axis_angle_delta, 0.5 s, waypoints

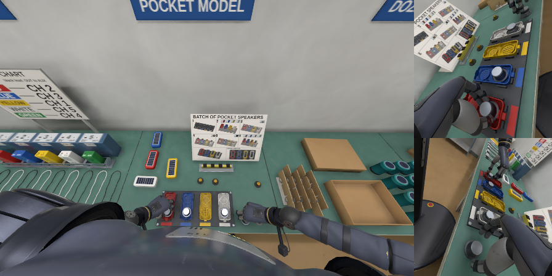R 227 -161 44, 0 0 -100, 8 100 0, 51, tips 15 14 125, 24 80 126, 6 80 126, -10 40 66, -21 39 59. L 185 228 37, 0 0 -100, -83 56 0, 24, tips 16 -25 124, 24 -64 126, 6 -64 125, -10 -43 56, -22 -42 51. Base. Camera 121 14 801, 57 11 -81, 20 -98 0

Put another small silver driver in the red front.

right position: 0.0 0.0 -1.8; gripper: 3.1; thumb: 0.0 1.0 0.0; index: 0.0 -1.3 0.0; middle: 0.0 -1.1 0.0; ring: 0.0 0.0 0.0; little: 0.0 0.0 -0.1
left position: 0.0 0.0 0.4; rotation: -0.01 0.03 1.00 2.5; gripper: 3.5; thumb: 0.0 0.6 0.0; index: -0.1 -0.6 0.0; middle: 0.0 -0.6 0.0; ring: 0.0 0.0 -0.1; little: 0.1 0.1 0.1
base: 0.0 0.0 0.0
